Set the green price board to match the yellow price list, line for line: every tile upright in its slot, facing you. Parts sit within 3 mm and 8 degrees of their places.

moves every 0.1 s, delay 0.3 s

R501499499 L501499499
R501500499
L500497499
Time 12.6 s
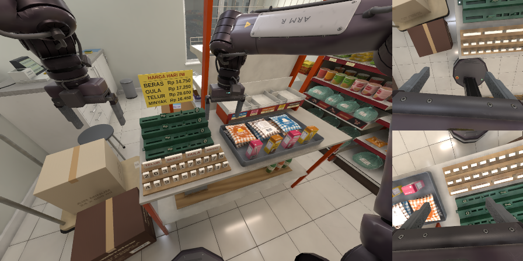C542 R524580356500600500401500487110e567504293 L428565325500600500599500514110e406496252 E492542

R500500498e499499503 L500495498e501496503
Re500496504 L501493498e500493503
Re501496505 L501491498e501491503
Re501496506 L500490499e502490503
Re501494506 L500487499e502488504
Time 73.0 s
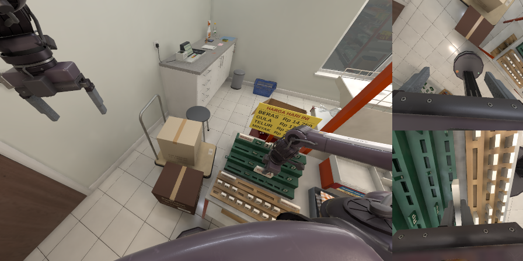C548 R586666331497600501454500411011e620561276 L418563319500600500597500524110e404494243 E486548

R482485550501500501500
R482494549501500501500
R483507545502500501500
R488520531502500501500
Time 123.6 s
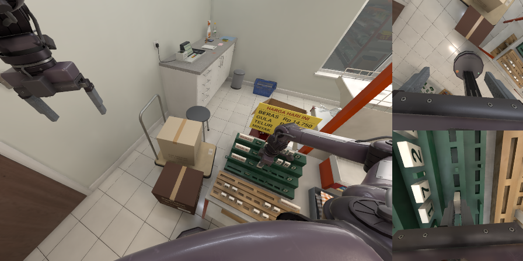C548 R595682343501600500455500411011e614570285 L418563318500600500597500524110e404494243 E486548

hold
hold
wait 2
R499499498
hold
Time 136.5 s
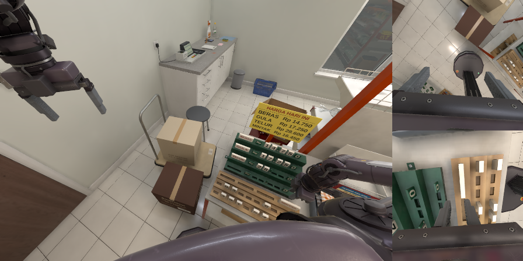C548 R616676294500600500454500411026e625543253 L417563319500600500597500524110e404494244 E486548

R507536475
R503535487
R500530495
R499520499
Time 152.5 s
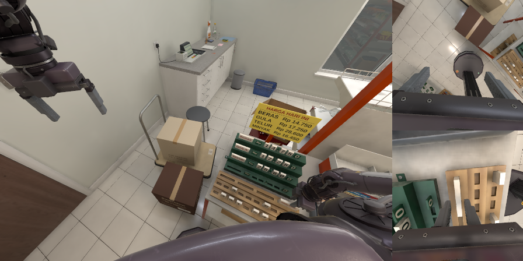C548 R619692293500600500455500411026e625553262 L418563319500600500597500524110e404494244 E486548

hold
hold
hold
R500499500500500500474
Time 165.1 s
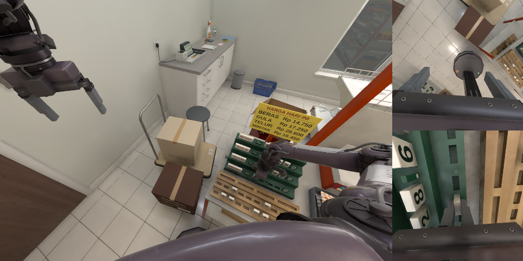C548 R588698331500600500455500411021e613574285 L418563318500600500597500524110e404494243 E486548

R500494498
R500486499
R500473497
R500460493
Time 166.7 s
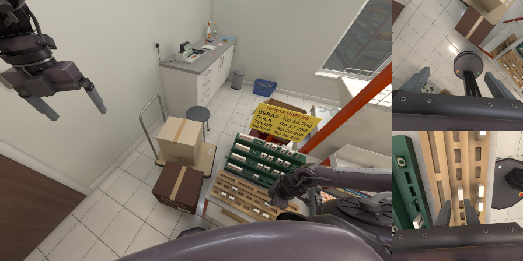C548 R592689293500600500455500411026e624556266 L418563319500600500597500524110e404494244 E486548

R500508498
hold
hold
R499499500
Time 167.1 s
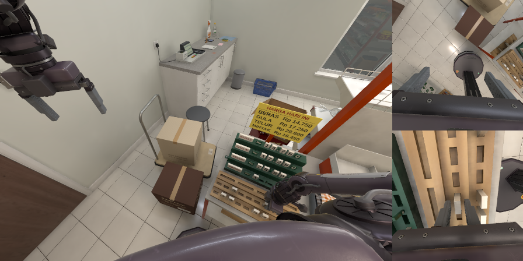C548 R592698292500600500455500411026e623562269 L418563319500600500597500524110e404494243 E486548

hold
R499499500500500500474
R499499499
hold
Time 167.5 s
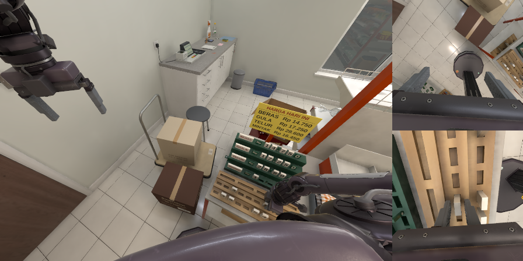C548 R592698292500600500455500411026e623563270 L418563319500600500597500524110e404494244 E486548

hold
hold
hold
hold
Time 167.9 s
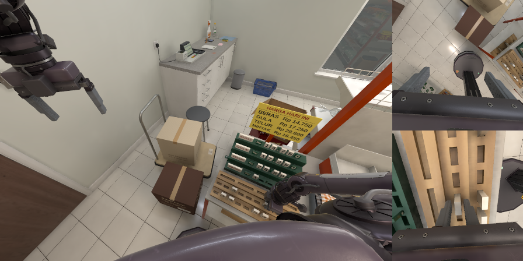C548 R591698292500600500455500411011e623563270 L418563319500600500597500524110e404494244 E486548

hold
R499494499
R499485499
R501472504
R502460512
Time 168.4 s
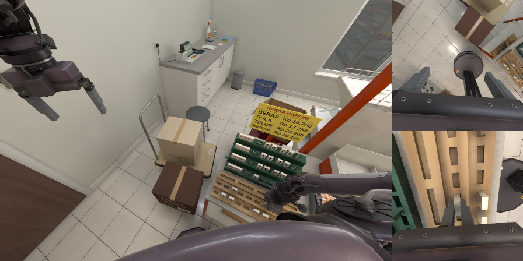C548 R591697292500600500455500411011e623562269 L418563319500600500597500524110e404494243 E486548

R504458523
R506465536
R507476546
R507486551
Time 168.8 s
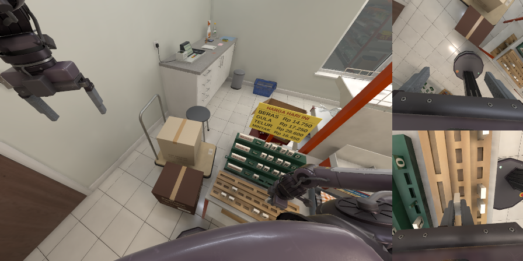C548 R593682298500600500455500411011e625553264 L418563319500600500597500524110e404494244 E486548

R507501548
R506520540
R504531526e488525527
R501533511501500500500e489520520
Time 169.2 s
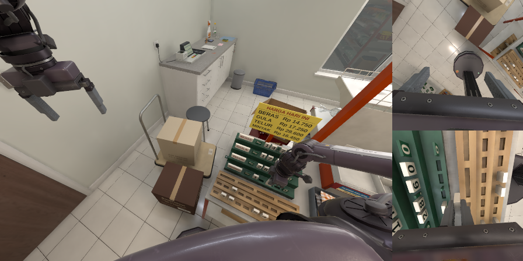C548 R596677321500600499455499411011e623558269 L418563319500600500597500524110e404494243 E486548

R500527502e492515512
R499519496e494512508
R500510497e496506506
R500503499
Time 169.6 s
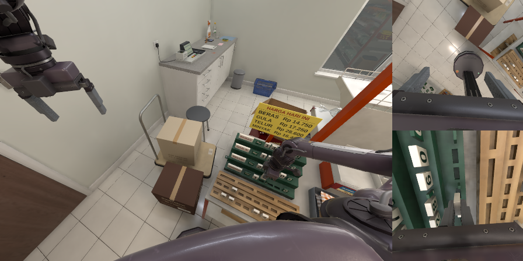C548 R597690326499600500455499411011e619567278 L418563318500600500597500524110e404494243 E486548

hold
hold
hold
R499499498
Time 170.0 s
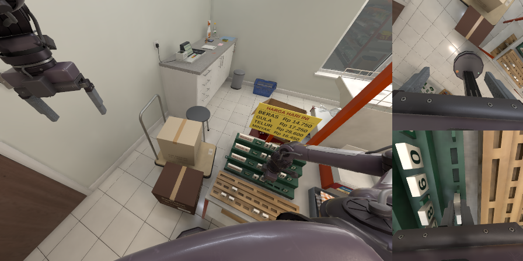C548 R597693326500600500455500411011e618569279 L418563319500600500597500524110e404494243 E486548

R499500498
R499502499
R499504499
R499505499
R499505498
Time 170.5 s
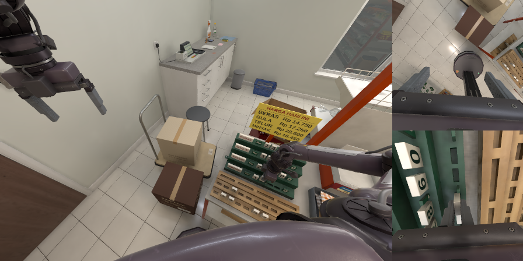C548 R597694326500600500455500411011e618569279 L418563318500600500597500524110e404494243 E486548

R499504499
R500504499
R500504499
R499504499
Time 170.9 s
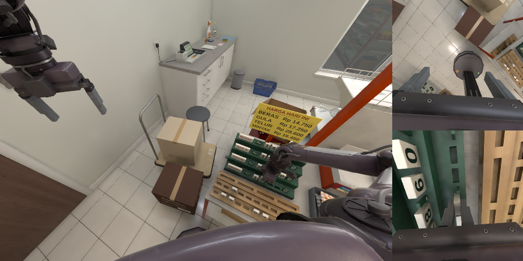C548 R597696326500600500455500411011e617570280 L418563319500600500597500524110e404494243 E486548

hold
hold
R499499499500500500515
hold
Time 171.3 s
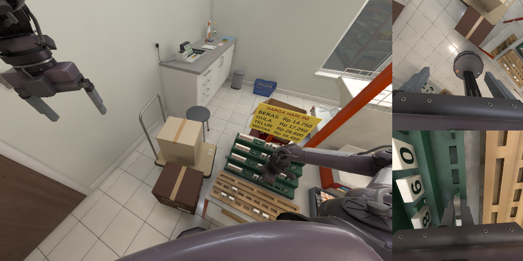C548 R597698326500600500455500411011e616572281 L418563318500600500597500524110e404494243 E486548

hold
hold
R500498499
R500492499
R500484498
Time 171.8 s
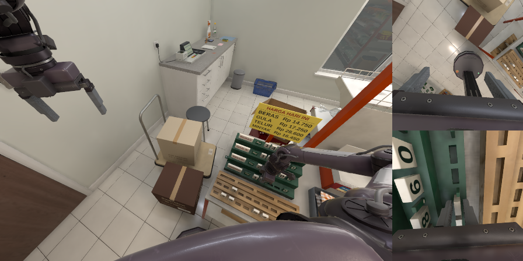C548 R597698326500600500455500411026e616572281 L418563318500600500597500524110e404494243 E486548

R498471495
R497461489
R494465477
R491477463
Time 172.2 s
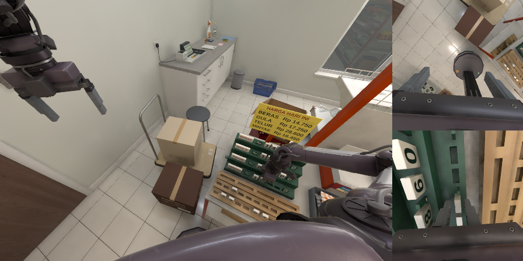C548 R597693326500600500455500411026e619567278 L418563318500600500597500524110e404494243 E486548

R489488455
R488495452
R487499452
R487500452
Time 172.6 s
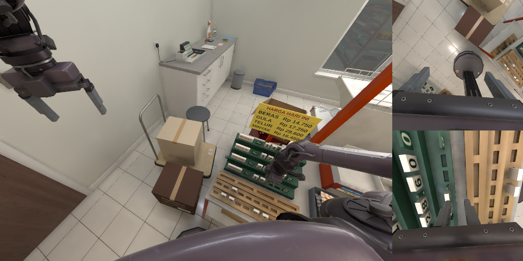C548 R594681315500600500455500411026e624557268 L418563318500600500597500524110e404494243 E486548

R488503452
R489509454
R491522465
R494534478
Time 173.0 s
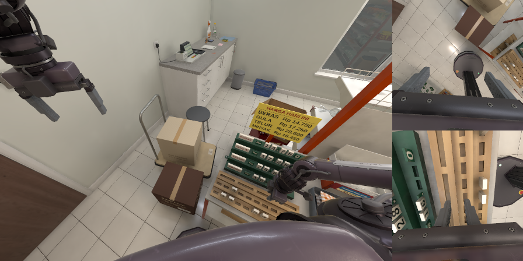C548 R589680294500600500455500411026e625551262 L418563319500600500597500524110e404494244 E486548

R497537489
R499532496
R499522499
R499513499
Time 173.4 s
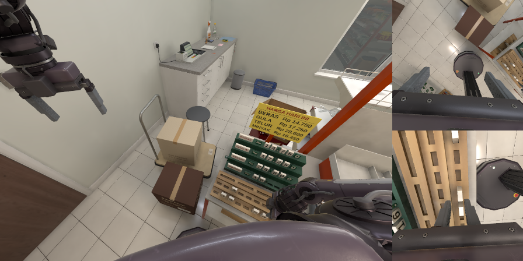C548 R586692281500600500455500411026e624559267 L418563319500600500597500524110e404494244 E486548

R499506498
hold
hold
hold
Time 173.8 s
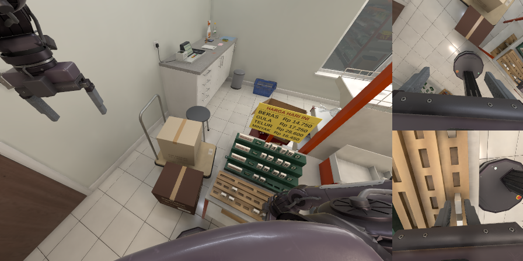C548 R586701281500600500455500411026e622565270 L418563319500600500597500524110e404494243 E486548

R500499500500500500474
hold
R499499499
hold
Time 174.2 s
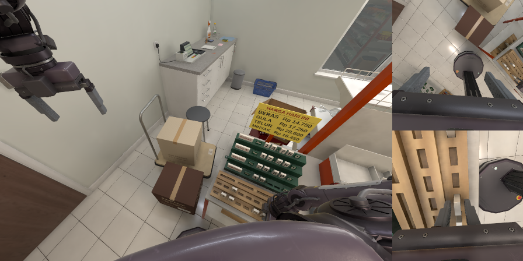C548 R586701281500600500455499411026e622565270 L418563319500600500597500524110e404494244 E486548

hold
hold
hold
R500492499
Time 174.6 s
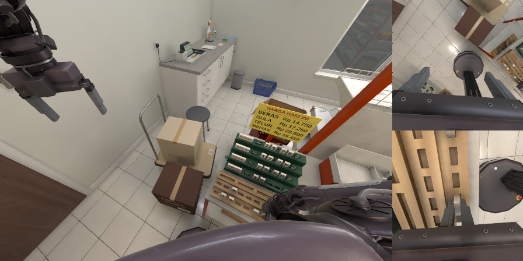C548 R586701281500600500455499411011e622565270 L418563319500600500597500524110e404494244 E486548

R500482499
R504470506
R508461514
R514463525
R520471535
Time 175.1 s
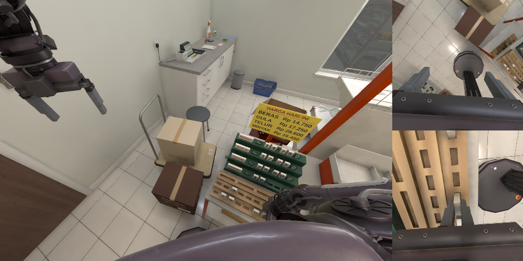C548 R586696281500600500455499411011e624559267 L418563319500600500597500524110e404494243 E486548

R524478541
R525483543
R525487543
R524491543
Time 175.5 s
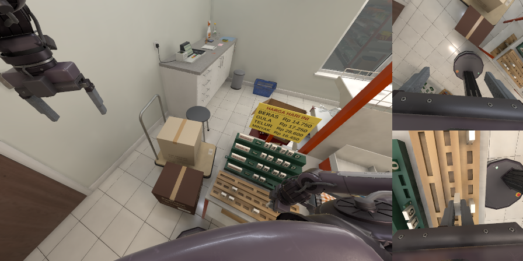C548 R593681294500600500455500411011e625551263 L418563319500600500597500524110e404494244 E486548

R522505539
R518521533501500499500
R511530520
R504532506
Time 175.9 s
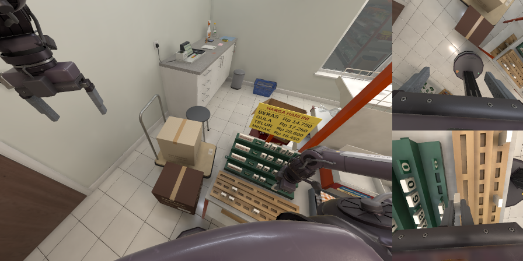C548 R605678315499600499455499411011e624555266 L418563319500600500597500524110e404494243 E486548

R500525499
R499515498
R499506498
hold
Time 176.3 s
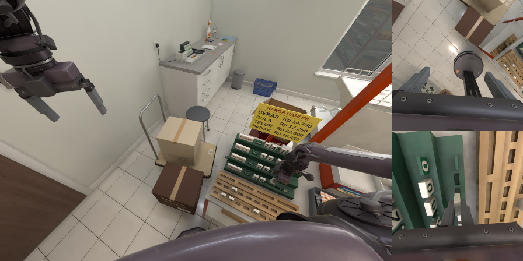C548 R608690320500600500455500411011e621564273 L418563318500600500597500524110e404494243 E486548

hold
hold
hold
R499501499
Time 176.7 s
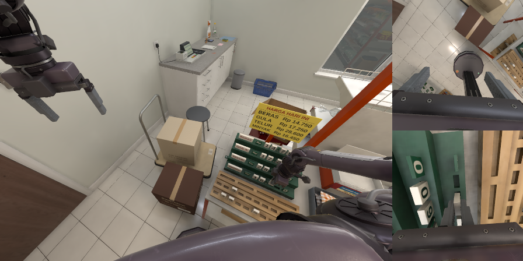C548 R608693321500600500455500411011e621565274 L418563319500600500597500524110e404494243 E486548

R499502498
R499503498
R500504499
R500505499
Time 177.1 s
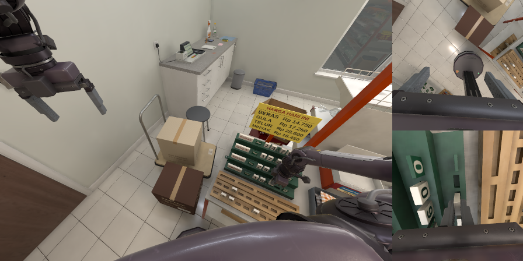C548 R608694320500600500455500411011e621566274 L418563319500600500597500524110e404494243 E486548

R500505498
R499505499
R499504499
R499504499
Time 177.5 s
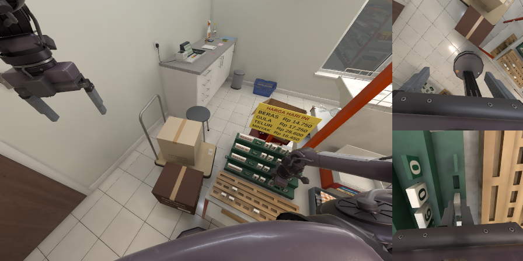C548 R609696320500600500455500411011e620567275 L418563319500600500597500524110e404494243 E486548

hold
hold
R500499499500500500515
hold
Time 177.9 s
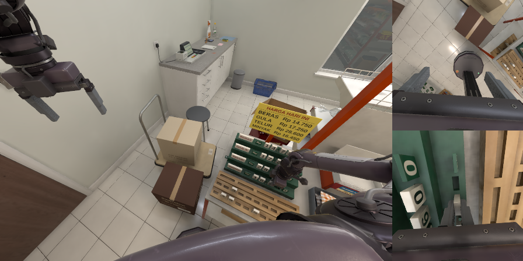C548 R608698320500600500455500411011e620569275 L418563319500600500597500524110e404494243 E486548

hold
hold
hold
R499499499
hold
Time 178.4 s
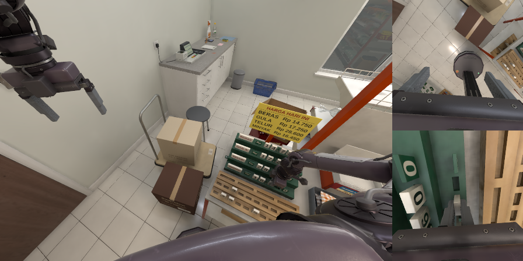C548 R608698320500600500455500411026e619569275 L418563319500600500597500524110e404494243 E486548

R499494499
R499485499
R498473497
R494462492
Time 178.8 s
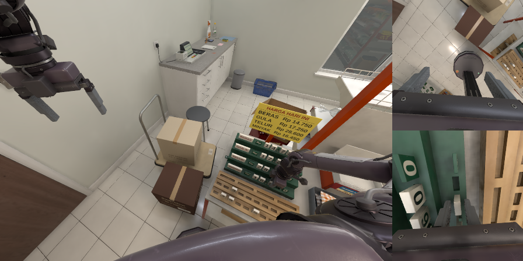C548 R608697320500600500455500411026e620568275 L418563319500600500597500524110e404494243 E486548

R486464484
R475475473
R468487466
R467494464
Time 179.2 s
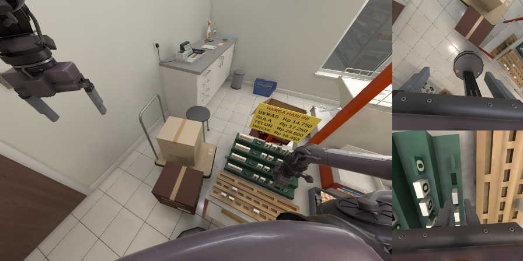C548 R605684317500600500455500411026e623559269 L418563318500600500597500524110e404494243 E486548

R467498464
R466499464
R466502464
R467507464
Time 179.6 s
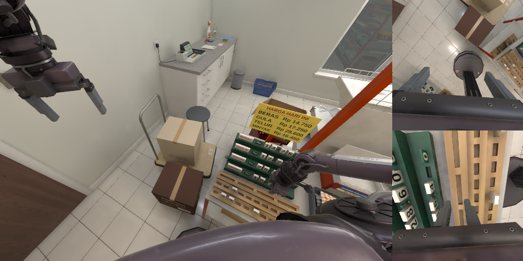C548 R592680303500600500455500411026e624554265 L418563319500600500597500524110e404494244 E486548

R473519470
R482532480
R491537490
R496534496
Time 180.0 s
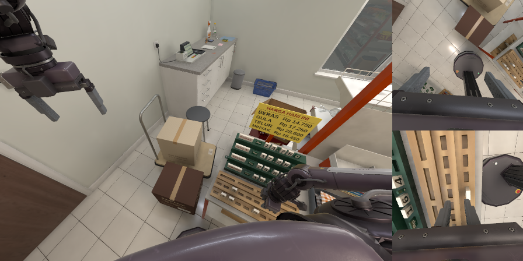C548 R578684288500600500455500411026e624557267 L418563319500600500597500524110e404494244 E486548

R499525499
R500515498
R500507498
R499502499
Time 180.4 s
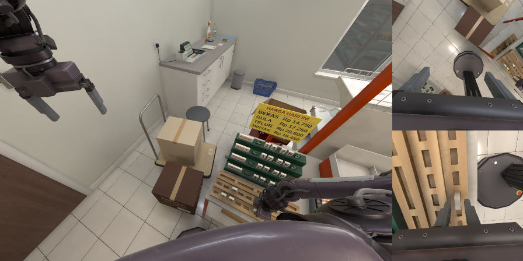C548 R576699286500600500455500411026e621569272 L418563319500600500597500524110e404494243 E486548

hold
hold
R500499500500500500474
hold
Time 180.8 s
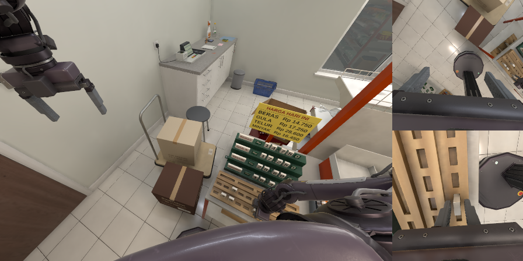C548 R576701286500600500455500411026e621570272 L418563319500600500597500524110e404494244 E486548

hold
hold
hold
hold
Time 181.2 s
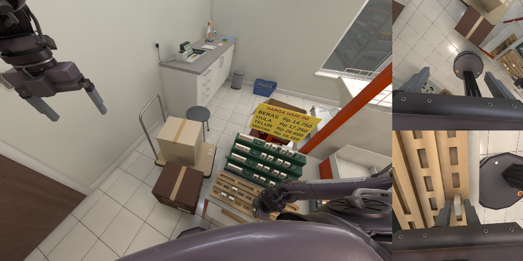C548 R576701286500600500455500411026e621570272 L418563319500600500597500524110e404494244 E486548

hold
R499494499
R499485499
R502473500
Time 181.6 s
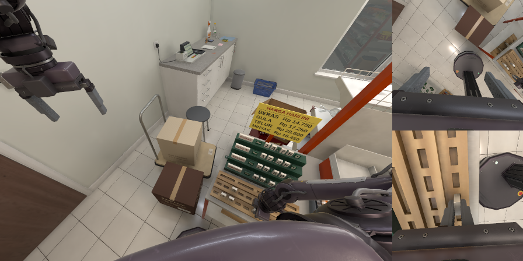C548 R576701286500600500455500411011e621570272 L418563319500600500597500524110e404494244 E486548

R505461502
R513459509
R524466517
R533476524
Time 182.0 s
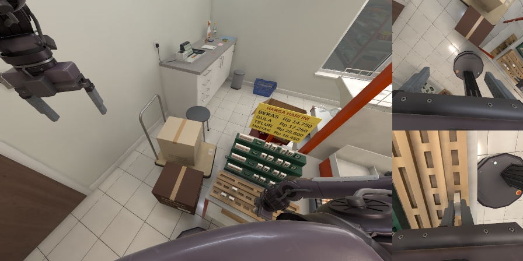C548 R577690286500600500455500411011e623561269 L418563319500600500597500524110e404494243 E486548

R537485527
R539491529
R539493529
R539495529
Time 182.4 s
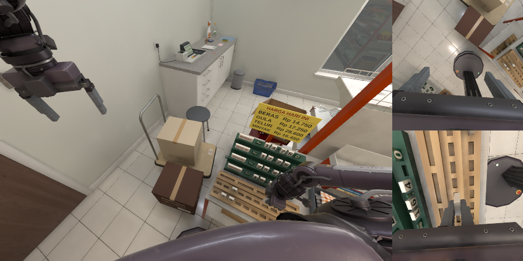C548 R590679296500600500455500411011e625550264 L418563319500600500597500524110e404494244 E486548

R539498528
R535508526
R530520522
R520528514
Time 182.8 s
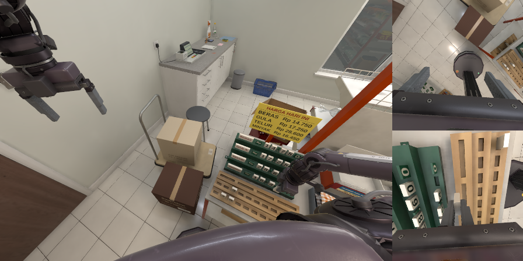C548 R608677310500600500455500411011e625550264 L418563319500600500597500524110e404494243 E486548

R508530505
R501525499
R499515498
R499507498
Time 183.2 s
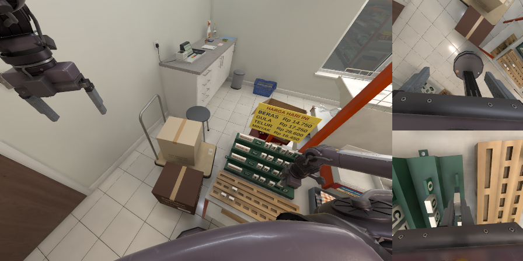C548 R617688316499600499455499411011e623560269 L417563319500600500597500524110e403494243 E486548

hold
hold
hold
R499500499
